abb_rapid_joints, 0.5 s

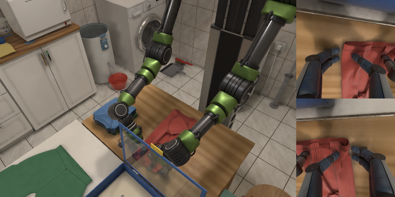R joints -9 28 51 46 -77 87, 613 -47 19, 0 8 -100, 4 -100 -8, 28, tips 0 -23 146, 12 22 147, -12 22 147. L joints -5 26 54 46 -79 87, 612 84 18, 0 -9 -100, 2 -100 9, 27, tips 0 23 145, 12 -22 146, -12 -22 146. Torso joints 709. Base. Camera 955 408 909, -49 -52 -70, -68 73 -5
T_ROB_R: MoveAbsJ [-9.0,28.4,50.5,45.9,-77.5,86.5], vmax, fine, tool0;
T_ROB_R: g_MoveTo 27.9;
T_ROB_R: Set_thumb [0.0,-23.1,145.6];
T_ROB_R: Set_index [11.5,22.0,146.8];
T_ROB_R: Set_middle [-11.5,21.9,146.7];
T_ROB_L: MoveAbsJ [-5.1,26.0,54.3,45.8,-78.7,87.1], vmax, fine, tool0;
T_ROB_L: g_MoveTo 27.3;
T_ROB_L: Set_thumb [0.0,22.7,145.4];
T_ROB_L: Set_index [11.5,-21.8,146.3];
T_ROB_L: Set_middle [-11.5,-21.5,146.3];
Set_torso [709.4];
Set_base [0.0,0.0,0.0];

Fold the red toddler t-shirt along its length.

T_ROB_R: MoveAbsJ [-9.4,28.5,50.3,45.9,-77.1,86.7], vmax, fine, tool0;
T_ROB_R: g_MoveTo 0.0;
T_ROB_R: Set_thumb [0.0,9.8,130.2];
T_ROB_R: Set_index [11.5,-5.7,136.3];
T_ROB_R: Set_middle [-11.5,-5.2,136.2];
T_ROB_L: MoveAbsJ [-5.5,26.1,53.9,45.8,-78.3,87.2], vmax, fine, tool0;
T_ROB_L: g_MoveTo 0.0;
T_ROB_L: Set_thumb [0.0,-7.6,131.8];
T_ROB_L: Set_index [11.5,2.6,138.0];
T_ROB_L: Set_middle [-11.5,2.9,137.9];
Set_base [0.2,0.1,0.0];
